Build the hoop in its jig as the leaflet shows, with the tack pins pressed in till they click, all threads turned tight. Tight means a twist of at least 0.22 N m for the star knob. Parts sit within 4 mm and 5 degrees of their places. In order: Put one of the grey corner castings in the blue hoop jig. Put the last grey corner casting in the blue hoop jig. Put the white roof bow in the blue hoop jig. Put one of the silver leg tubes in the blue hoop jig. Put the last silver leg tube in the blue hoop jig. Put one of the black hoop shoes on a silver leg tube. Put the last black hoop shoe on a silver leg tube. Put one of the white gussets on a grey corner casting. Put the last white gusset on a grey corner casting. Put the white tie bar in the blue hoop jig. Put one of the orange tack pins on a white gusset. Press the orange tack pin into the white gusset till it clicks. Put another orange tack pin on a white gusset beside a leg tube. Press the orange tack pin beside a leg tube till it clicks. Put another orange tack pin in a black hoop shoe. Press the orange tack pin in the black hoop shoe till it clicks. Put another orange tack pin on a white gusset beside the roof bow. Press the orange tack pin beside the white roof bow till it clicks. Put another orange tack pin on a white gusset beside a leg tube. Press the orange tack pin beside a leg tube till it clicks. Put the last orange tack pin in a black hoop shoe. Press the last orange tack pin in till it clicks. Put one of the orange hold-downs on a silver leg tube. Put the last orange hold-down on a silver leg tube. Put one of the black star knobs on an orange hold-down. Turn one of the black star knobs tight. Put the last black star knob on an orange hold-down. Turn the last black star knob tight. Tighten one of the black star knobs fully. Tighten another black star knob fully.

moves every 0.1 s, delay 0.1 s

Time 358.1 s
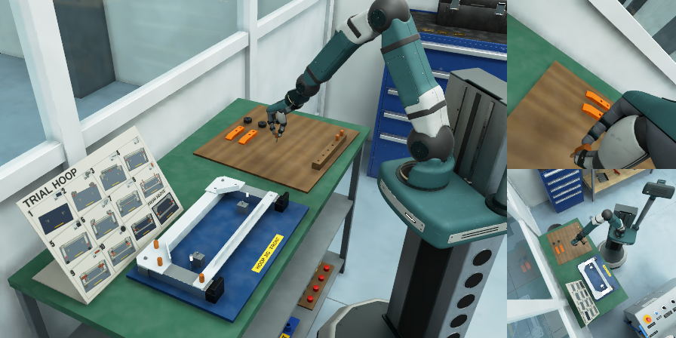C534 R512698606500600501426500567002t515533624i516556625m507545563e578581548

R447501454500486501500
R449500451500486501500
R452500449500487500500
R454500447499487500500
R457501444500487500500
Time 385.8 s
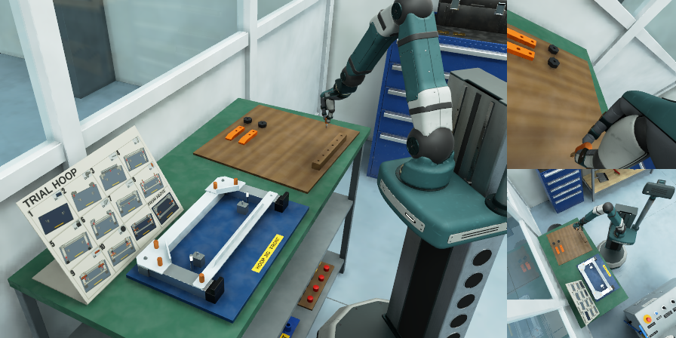C534 R559698634500600500460500592001t515535624i516558625m507544563e596578556

R447500457500486500500
R449500454499486500500
R452500451499485500500
R455501448500485501500
R457501446500485501500
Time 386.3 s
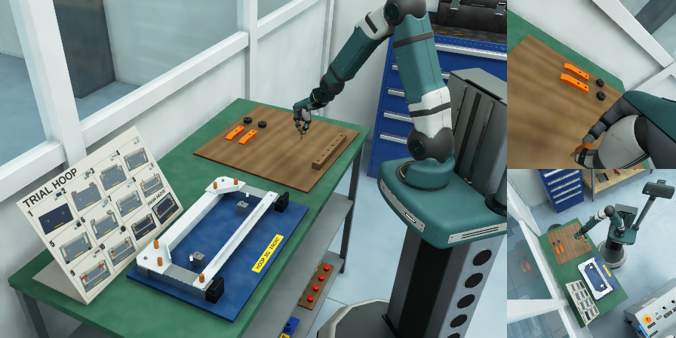C534 R537698613501600500440500580001t515535624i516558625m507544563e591577549

R460500444499485501500
R463500441499485501500
R467500438499485501500
R471500437499484500500
R474500436499484500500
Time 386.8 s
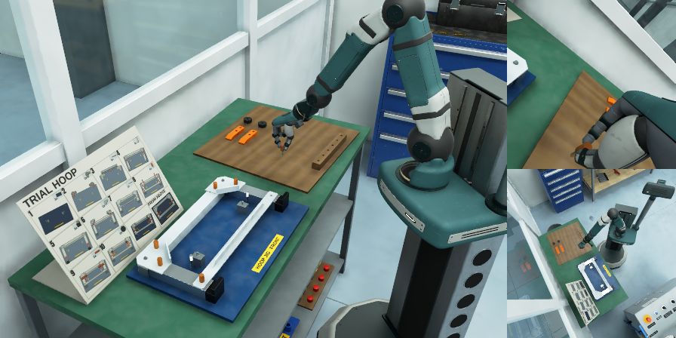C534 R520697584500600500421500561001t515535624i516558625m507544563e587574538

R478501434499484501500
R482500433500484501500
R487503436499484500500
R491508445499487500500
R495514460499491500500
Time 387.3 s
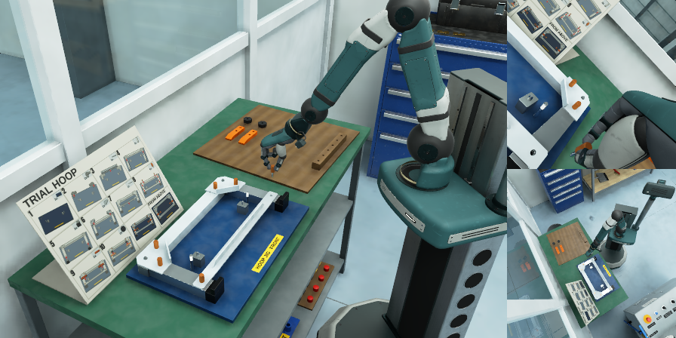C534 R513698553500600501407500536001t515535624i516558625m507544563e587572528

R497519477499495500500
R498517489
hold
hold
R500500499
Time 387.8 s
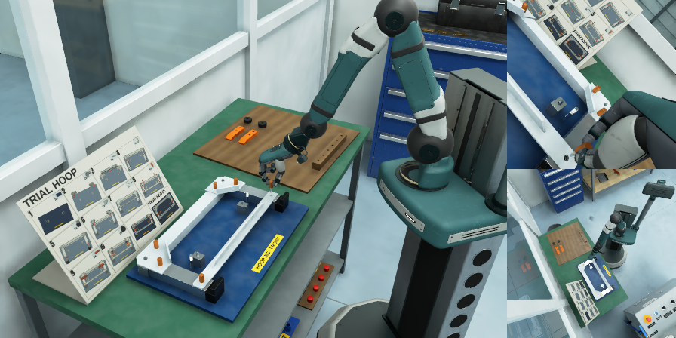C534 R512705545500600500405500530001t515535624i516558625m507544563e580575527

hold
R500502500500499501500
R501504499501499502500
R501504498501499502500
R501503499501499501500
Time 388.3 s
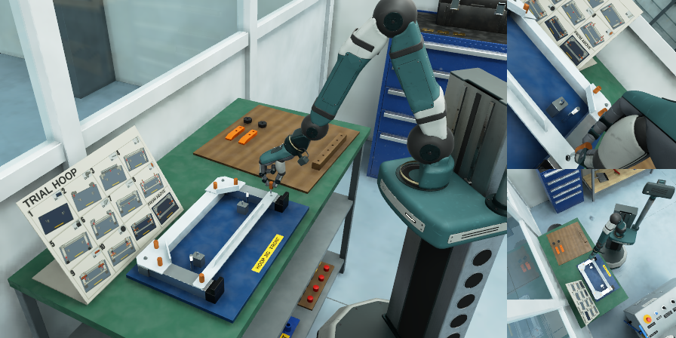C534 R512706544498600501404498529001t515535624i516558625m507544563e579575528

R500502500
R500501500
hold
hold
R500501500
R500504500
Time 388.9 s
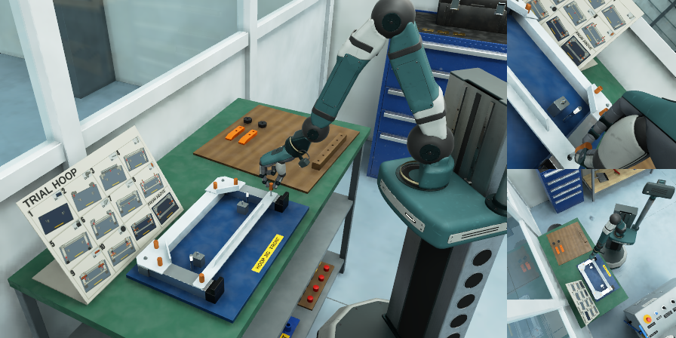C534 R512707544498600501404498529001t515535624i516558625m507544563e578575528

R500505500
R500506500
R500505500
R500506500
R500506500
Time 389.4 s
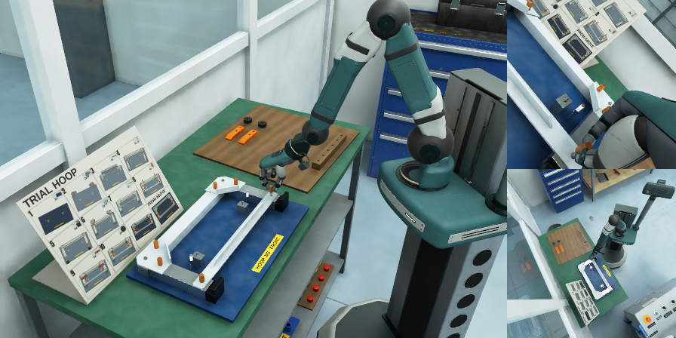C534 R512709544498600501404498529001t515535624i516558625m507544563e576577528

R500507500
R500506500
hold
hold
hold
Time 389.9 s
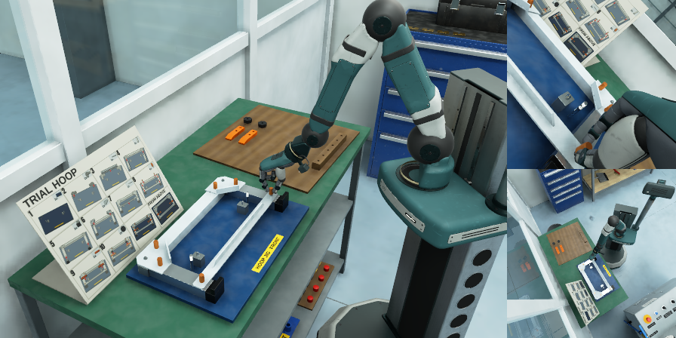C534 R512711544498600501404498529001t515535624i516558625m507544563e574578529

Rt502510497i502491497m500501499
Rt501503499i501497499m500501500
Rt500499500i500501500m500499500
Rt500497500i499503500m500499501
Rt500495500i499505500
hold
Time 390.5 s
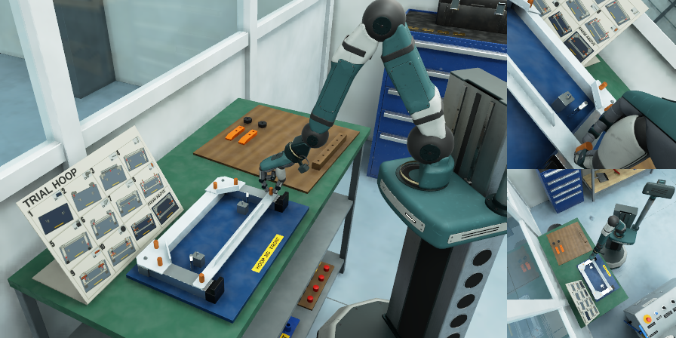C534 R512711544498600501404498529004t515533624i516560625m507544563e574578529

Rm500500502
Rm500500505
R500499500t500499500i500501500m500500504
R500493500m500500507
R500487500
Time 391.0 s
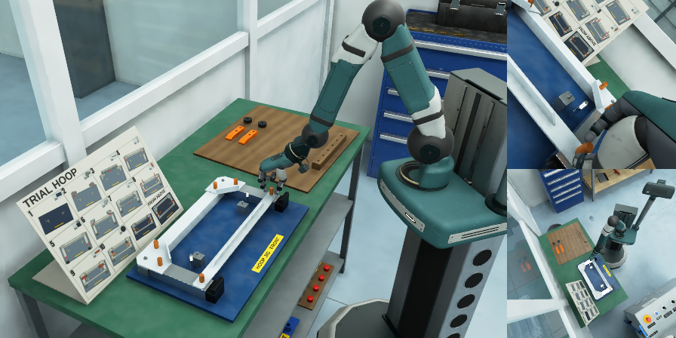C534 R512711544498600501404498529009t515530624i515564625m507544567e574578529

R496486502m499500505
R491490503499501499500
R488495504499501498500m500500502
R490498504499501498500m500500501
R495503503
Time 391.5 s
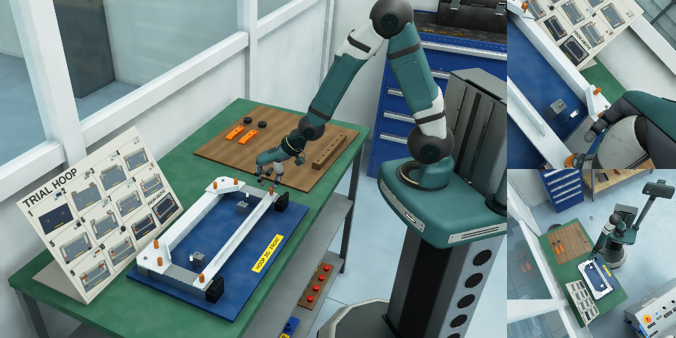C534 R509706545499600500404499529010t515529624i515565625m506543573e578576528

R498507501
R500510500
R502511499
R502512500t499498501
R501512500
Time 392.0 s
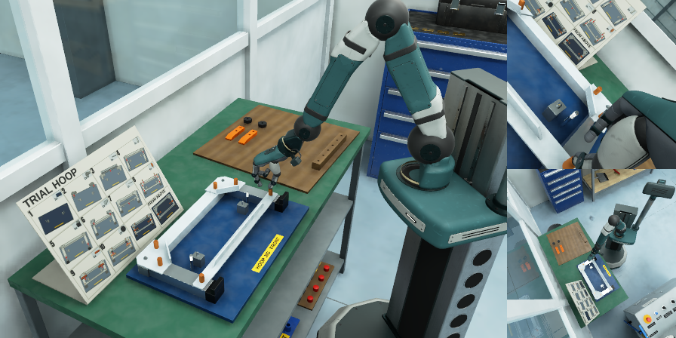C534 R508709546500600500405500530008t516531623i515565625m506543574e574578529

R501509500t499497501
hold
Rt500495502
hold
R501507500t500488502i500507500
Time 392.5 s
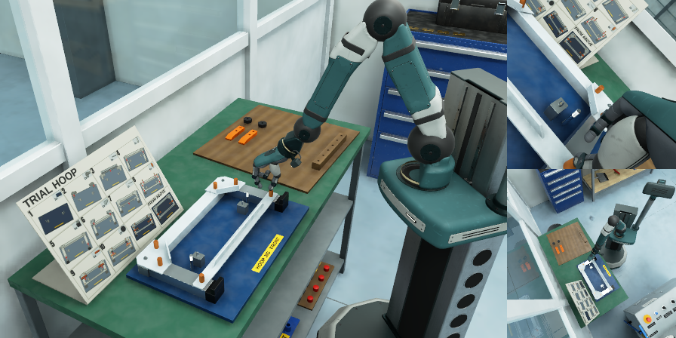C534 R508709546501600500405501530008t515531624i515565625m506543574e574578529

R501500500t500486501
R501490502t500485501
R496479510501501501500t500488500
R489473521502502501500t500501500
R479482537503502500500t500505499
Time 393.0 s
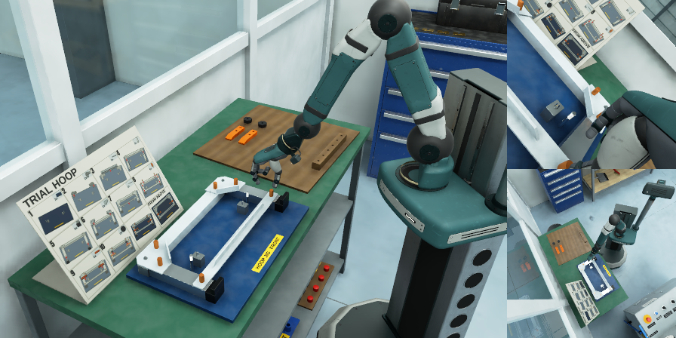C534 R507705547500600500405500530026t515517625i516571625m506543574e578576528

R474495551504503499500
R474503560504504499500
R477504563505504499500
R482504564505504499500t500501500
R485504565505504499500
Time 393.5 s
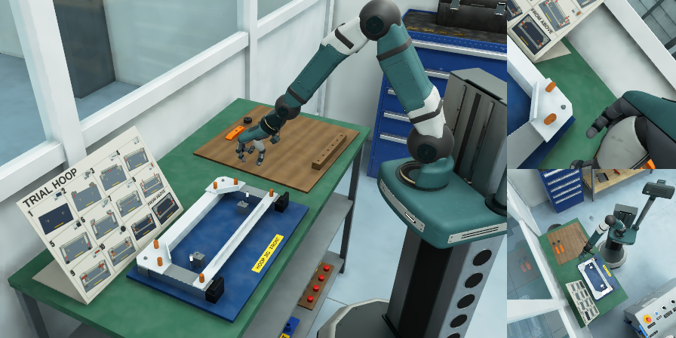C534 R495701572502600506407500536021t515522624i516571625m506543574e572581537

R488504566504504499500
R492504566504504498500
R496503567504504498500
R498503567505504499500
R501504567505504499500
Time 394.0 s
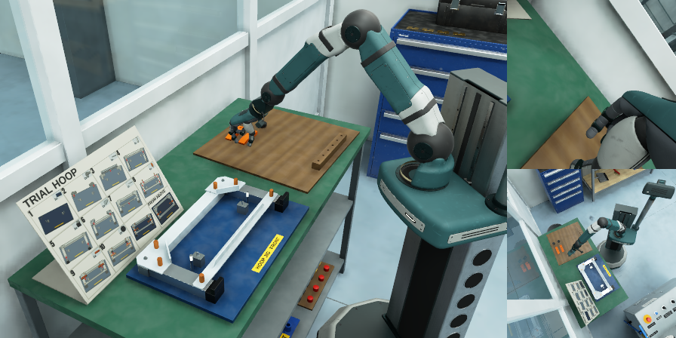C534 R488703606506599513410500543020t515522624i516571625m506543574e565591552

R504504566504504498500
R507504566504504498500
R510505564504503498500
R510513553503503499500
R509521539503502499500
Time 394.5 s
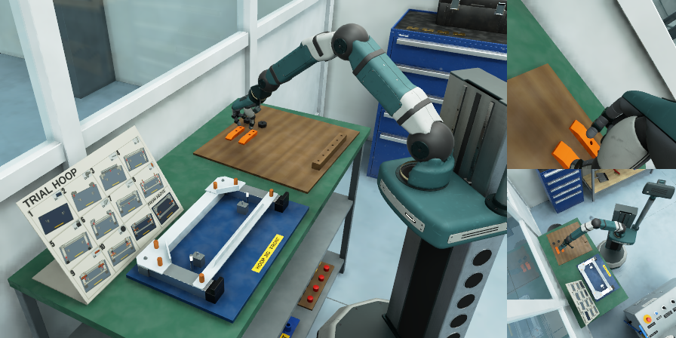C534 R490705642511598519413501549020t515522624i516571625m506543574e563608569

R506524522
R503522509
R501513503
hold
R500500500
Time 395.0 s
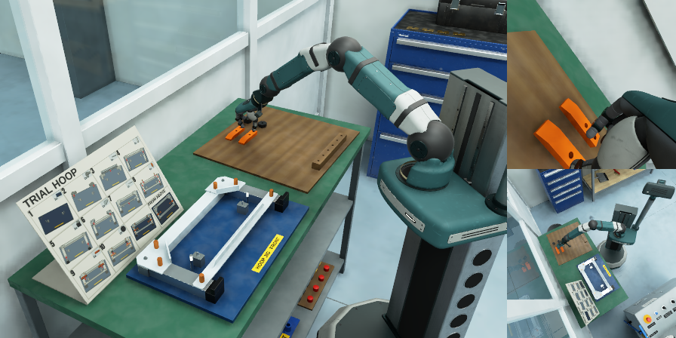C534 R492715650512597520413501550020t515522624i516571625m506543574e562615574

hold
hold
R500500500
R500504500
R501511500500501500500
R501517500
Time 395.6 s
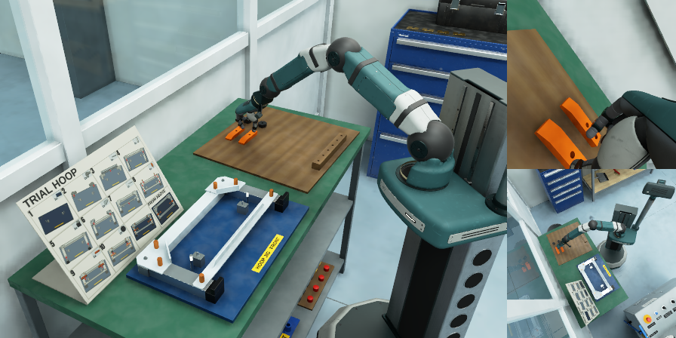C534 R492716650512597521414500550020t515522624i516571625m506543574e562615574

R500518500
R500515500500500500500
R500510500
R500506500
hold
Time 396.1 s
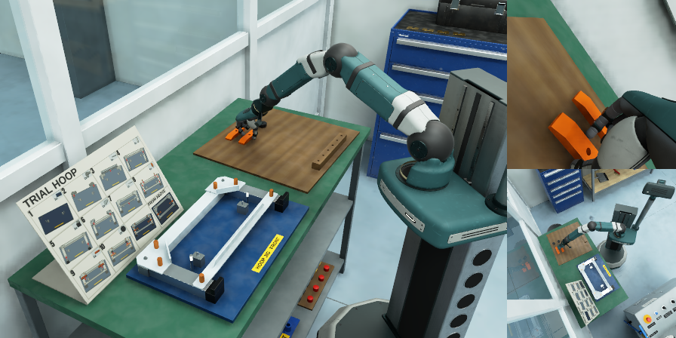C534 R492724651512597520414500551020t515522624i516571625m506543574e560620575

hold
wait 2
Rt500504500i499496500
R500499499
Ri500495500
Rt500504500i500495500
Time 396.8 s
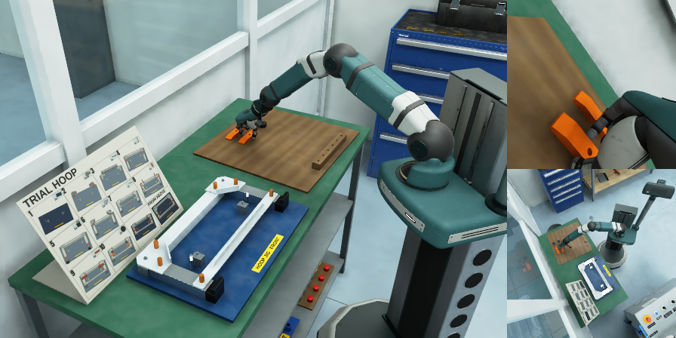C534 R492724650512597520414500551016t515525624i515569625m506543574e560620575

Ri500495500
Rt500503500i500495500
Rt500503499i500496499
Rt501513497i502486496m500500498
Rt502522493i504478492m500500497
Rt502525491i504476490m500500497
Rt502526491i504475490m500500497
Rm500500497
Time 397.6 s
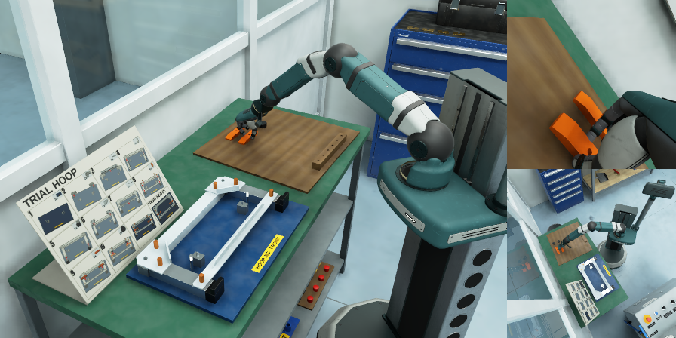C534 R492724650512597520414500551010t515529624i515563625m506544571e560620575

Rm500500497
Rm500500497
hold
Rm500500497
hold
R500498500m500500497
R501490500
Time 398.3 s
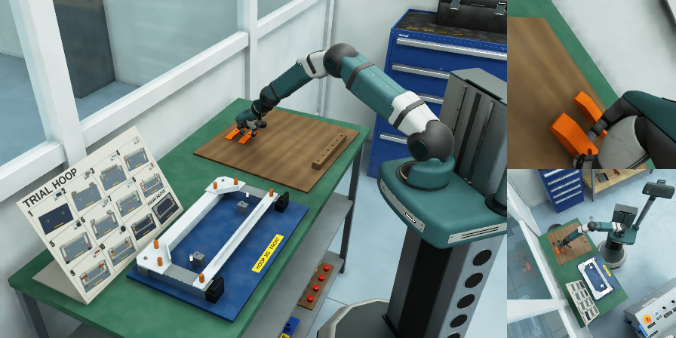C534 R492724650512597520414500551010t515529624i515563625m506544566e560620575

R500479500
R499465498m500501499
R496457493500499500500
R485462476500496500500
R473474458500492500500
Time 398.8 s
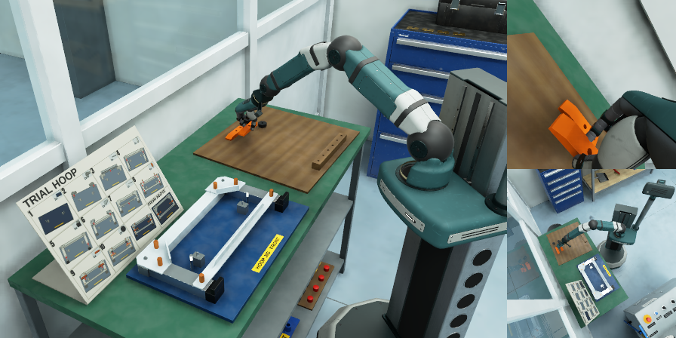C534 R491709648511597521413500550011t515528624i515563625m506545563e562609570

R467488444500490500500
R467495440500489500500
R469498438499489500500
R471499436499489500500
R474499434499489500500
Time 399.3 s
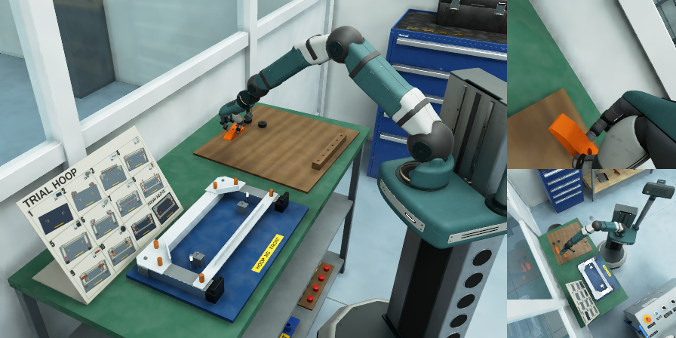C534 R475704619508597522406500533011t515529624i515563625m506545563e557602557

R476499432500489500500
R479499431500488500500
R482499431500488500500
R486499430499489500500
R489499430499489500500
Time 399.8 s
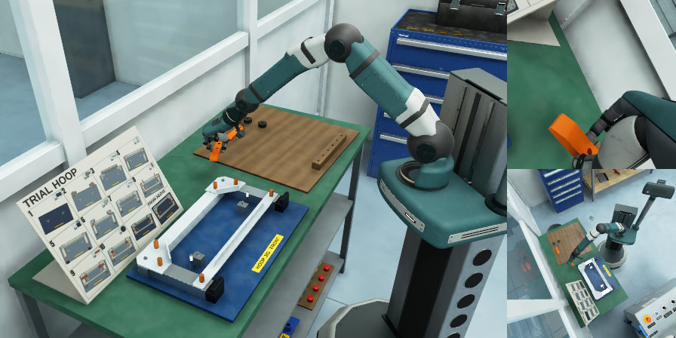C534 R465704585503597524401500512011t515529624i516563625m506545563e555596542

R492499429500488500500
R495499429500488500500
R499499428499488500500
R502499429499488500500
R506499429500487499500
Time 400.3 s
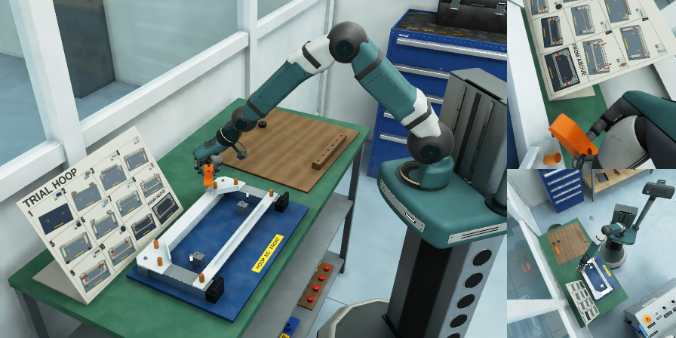C534 R463704553498597524400500493011t515529624i516563625m506545563e555592531

R509499429500487500500
R513500429499487500500
R514504434499488500500
R512518450499491499500
R508532469499494500500
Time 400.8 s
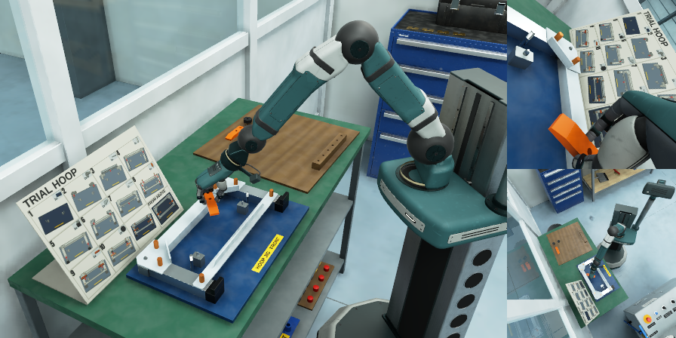C534 R469705518493597523404500471011t515528624i516563625m506545563e558588517

R504534486
R501527494t504526491
R500513498500500500500
R500504499
hold
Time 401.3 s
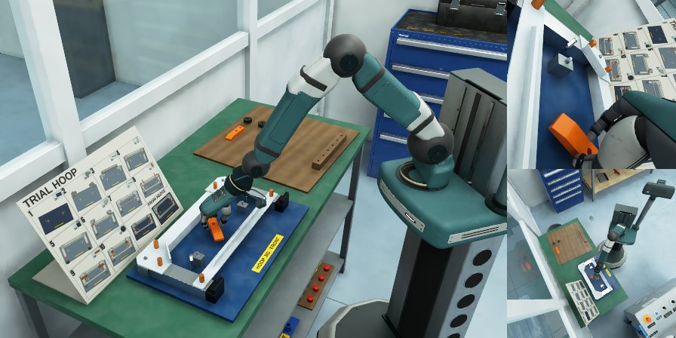C534 R471719510492597522406500466011t516529624i516563625m506545563e551594514

hold
R501504500500499499500
R502508499501499499500
R502508499501499499500
R501504500
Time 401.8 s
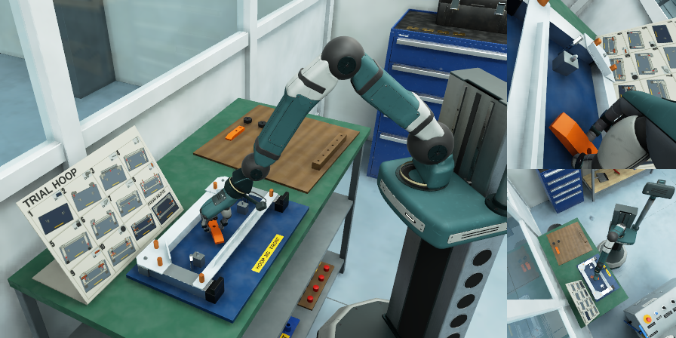C534 R471721509493597523407501464011t516529624i516563625m506545563e550596514

hold
hold
hold
Rt501521493i503479493
Rt501518494i503482494
Rt501516495i503484495
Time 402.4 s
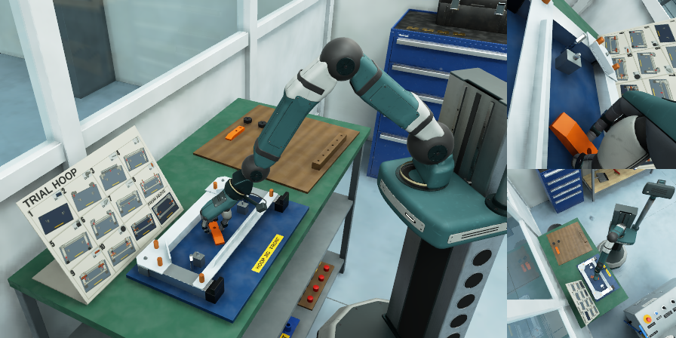C534 R471722510493597523407501464011t516529624i515563625m506545563e549596514

Rt500515496i502486495
R500499500498503499500t500513497i501487496
R499499501495507499500
R499499502492511498500t501512497i502488497
R500499502490514498500i502489497
